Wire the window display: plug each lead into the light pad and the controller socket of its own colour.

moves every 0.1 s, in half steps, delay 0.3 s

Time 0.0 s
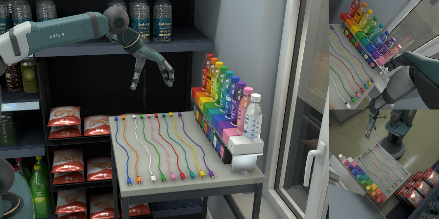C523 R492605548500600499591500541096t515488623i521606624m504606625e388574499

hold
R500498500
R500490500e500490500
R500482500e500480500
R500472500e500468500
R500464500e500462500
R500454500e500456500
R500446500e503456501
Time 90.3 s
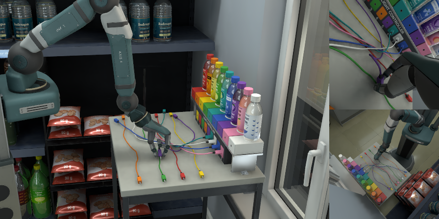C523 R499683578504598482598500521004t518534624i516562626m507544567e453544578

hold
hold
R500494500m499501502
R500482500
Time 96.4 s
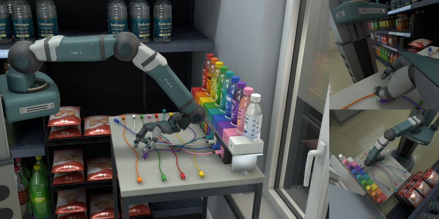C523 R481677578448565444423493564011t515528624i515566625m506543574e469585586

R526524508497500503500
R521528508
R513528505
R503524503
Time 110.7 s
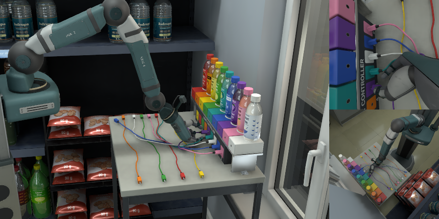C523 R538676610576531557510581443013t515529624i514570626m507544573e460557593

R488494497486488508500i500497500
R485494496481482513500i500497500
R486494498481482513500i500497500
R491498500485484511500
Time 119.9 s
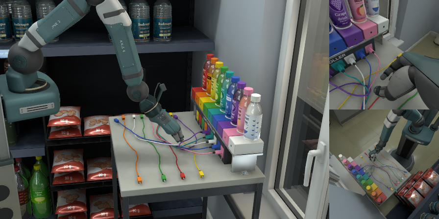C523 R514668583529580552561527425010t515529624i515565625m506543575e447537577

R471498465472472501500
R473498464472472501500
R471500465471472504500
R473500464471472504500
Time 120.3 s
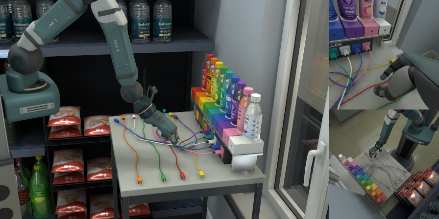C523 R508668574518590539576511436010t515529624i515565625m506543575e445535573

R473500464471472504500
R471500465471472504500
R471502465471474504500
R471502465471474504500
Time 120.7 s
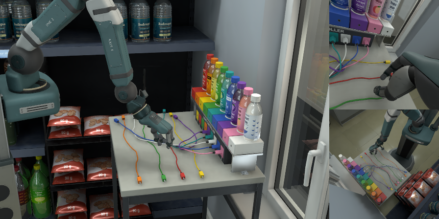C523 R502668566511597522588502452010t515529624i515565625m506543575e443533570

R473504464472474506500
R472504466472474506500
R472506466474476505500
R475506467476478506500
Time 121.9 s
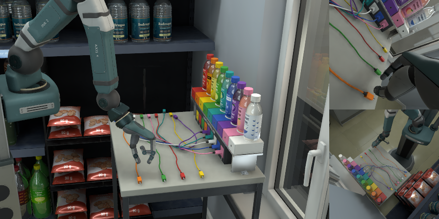C523 R485672544502595470600499504010t515529624i515565625m506543575e441534560

hold
R500500500500500500500
hold
R500500500
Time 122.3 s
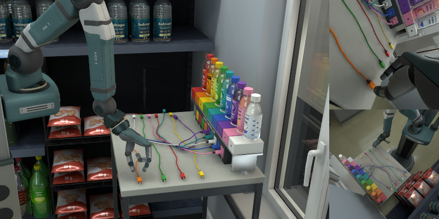C523 R482676540502592461599504513010t515529624i515565625m506543575e444538557

R500508500496494500500
R500516500490490498500
R501524502488488499500
R499526503490488498500
R499528503493492499500
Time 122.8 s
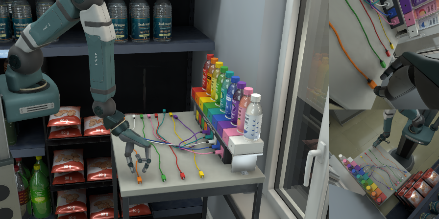C523 R482677540503591459599504515010t515529624i515565625m506543575e444539557

R501528502
R500520500
hold
hold
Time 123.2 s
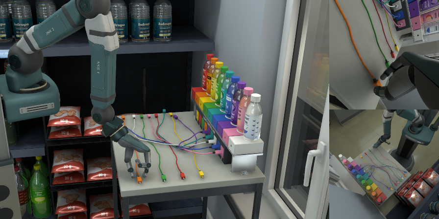C523 R482683540507588454598504521010t515529624i515565625m506543575e449544556

Rt500504500i501495500
hold
hold
Rt500503500i501494500
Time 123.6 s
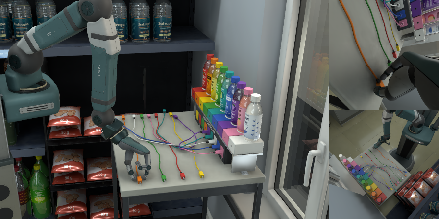C523 R482684540507588453598503521010t515529624i515565625m506543575e451547555

Rt499503500i500494500
Rt500503500i501494500
Rt500499500i501497499
Rt501507498i502490497m500500498
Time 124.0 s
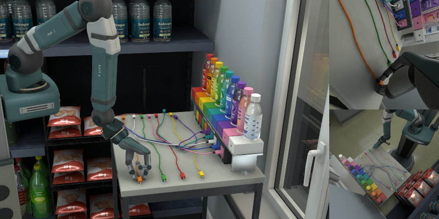C523 R483684540507588453598503521004t516533624i516561626m506543575e451547555

Rt502514495i503484493m500500497
Rt502520493i503480492
R498498501m500500497
R498478505497494503500m500500497
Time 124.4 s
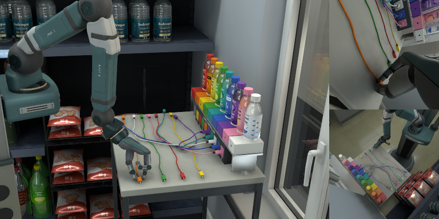C523 R483684540507588453598503521002t515534624i516558626m506543574e450547555

R499454512494488507500t502516494i503484494m500500497
R499430522491482510500t501510497i502490497m500500497
R499420531490476511500t501508497i502492497m500500497
R502430543488470512500t501509498i502490497m500500497
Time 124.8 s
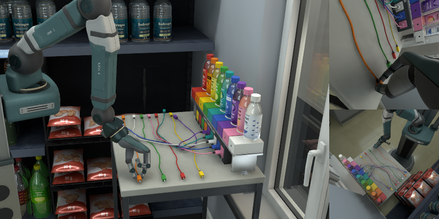C523 R482682541507588453597505524001t515535624i516557625m506544570e450545556

R505448550489466514500t501508498i501491497m500500497
R507462556489464514500m500500497
R509470560488464512500t501511496i501489496m500500497
R510474561490464511500t501509497i501491497m500501498
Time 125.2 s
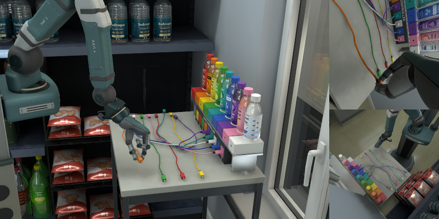C523 R482667548509585447590515540001t515534624i517558626m506544567e439531564

R510476561490464511500m500501498
R510480561489464509500
R510482563489462509500
R510482563489464509500
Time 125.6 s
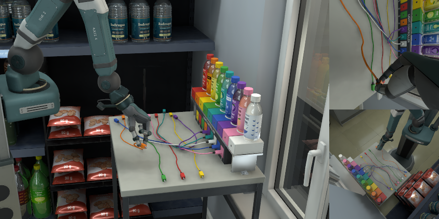C523 R484661559516581444576527560001t515535624i516558626m506544564e432524572

R510484563489464509500
R511486565489464509500
R514488566488462507500
R518490566490462507500
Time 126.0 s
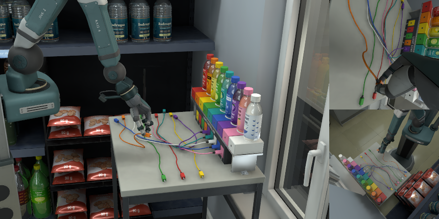C523 R486657571526577442556537574002t515534624i516558626m506545563e429521578

R521492567490464507500t502511497i502489496
R527498571490464507500t501509497i501491497
R533504575490462507500t502511497i502489497
R543514577490462507500t502513496i502488496
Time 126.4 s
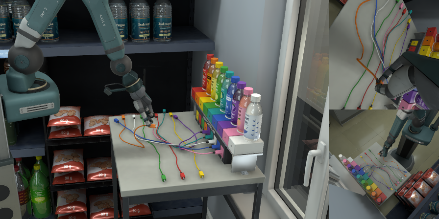C523 R489655582535575444536545582002t515534624i516558626m506545563e427521584

R553522581490464507500t502515495i503485494
R562534580491468504500t502516494i503483493
R567544578493472503500t502518493i503482492
R572550573493476503500t503519493i503481492
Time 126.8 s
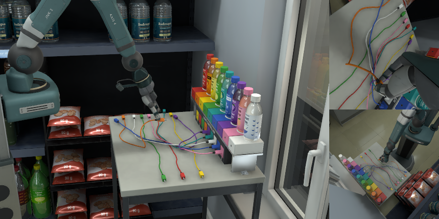C523 R498656598547572449508554584001t516535624i516558626m506545563e430523590

R572548569495480502500
R563542558496484502500
R553536546496488502500
R547530536498490501500
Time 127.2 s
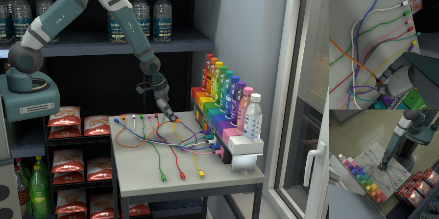C523 R513665613554571455491558581001t516535624i518557626m506545563e442534599

R543526529499494498500
R545524522499496498500
R544522516
R542522512500500500500
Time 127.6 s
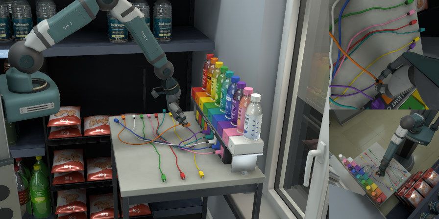C523 R524672622557571457484560578000t515536624i520557626m506545563e450546604

R537518510t505518493
R522512506t505515495i499483493
Rt504509497i497489496
Rt504508498i498491497
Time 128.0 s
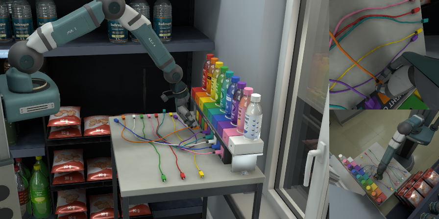C523 R533677625557570458483561578000t515536624i520557626m506545563e455554606

hold
Rt501508498i501492498
Ri501492497
R503500503499496498500
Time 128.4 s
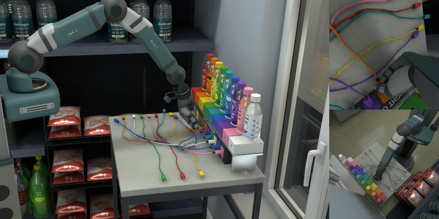C523 R535677626557570458483561578002t519535624i516558626m506545563e456557607

R506500504498494496500
R509500505498492496500
R511500504t499508497
R511500504
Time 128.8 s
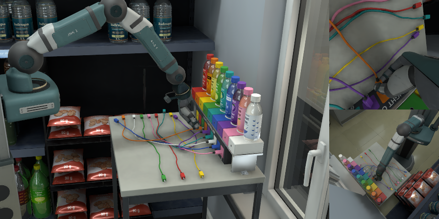C523 R535677626559570458482561577002t519535624i516558626m506545563e456557607

R510500502
R509500500
Rt498510497i502489496
Rt498511497i502487496
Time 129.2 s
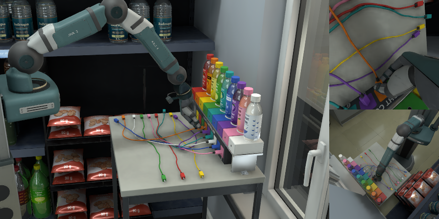C523 R537678627561569460481562576001t519535624i516558626m506545563e457558607

Rt498513496i503485495
Rt498515495i503483494
R506498499498498501500t499522491i505475489
R506496499494492507500t500529486i506468483
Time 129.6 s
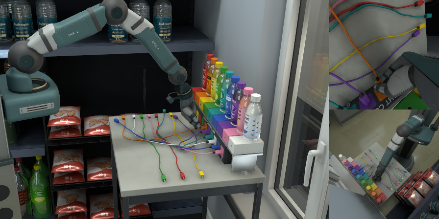C523 R537678627560569459481562576001t519536624i516558626m506545563e457559607

R506496499490488513500
R508496499489486516500i507468483
R508498499490488513500t499528487i507467483
R510498498
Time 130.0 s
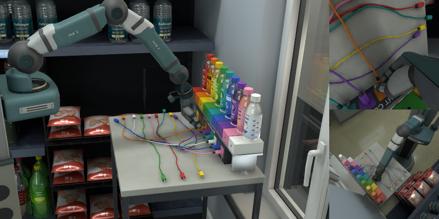C523 R538677627560569460477563574000t519537623i516558626m506545563e457559607

R513498499
R515498500
R518498501
R520498500t498528487i507467482
